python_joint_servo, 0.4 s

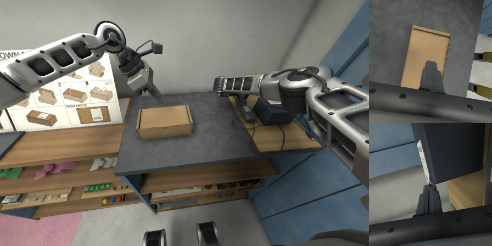R joints 85 20 -122 45 -135 104 32, 578 -427 909, -3 -97 -23, 0 23 -97, 0. L joints 87 28 -78 85 -79 77 -34, 497 24 969, 0 -47 -88, -100 0 0, 0. Torso joints 359. Base. Camera 120 -10 1233, 69 -9 -72, -13 -99 0
right.servo_j([1.488, 0.341, -2.126, 0.794, -2.365, 1.823, 0.560])
right.gripper.move(0.000)
left.servo_j([1.513, 0.491, -1.353, 1.483, -1.371, 1.347, -0.593])
left.gripper.move(0.000)
torso.move(0.359)
base.move(0.000, 0.000, 0.000)

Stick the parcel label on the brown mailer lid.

right.servo_j([1.511, 0.342, -2.139, 0.824, -2.376, 1.854, 0.559])
left.servo_j([1.513, 0.492, -1.353, 1.484, -1.370, 1.347, -0.593])
